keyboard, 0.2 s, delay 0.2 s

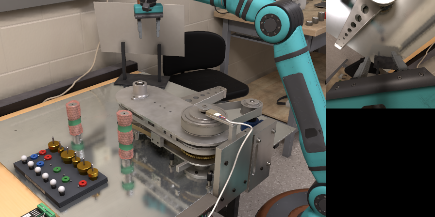R -58 419 1521, 1 100 4, -99 1 -17, 60. Base. Camera 730, 0 45 90, 100 0 0

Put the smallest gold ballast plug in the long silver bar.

> f3 s2
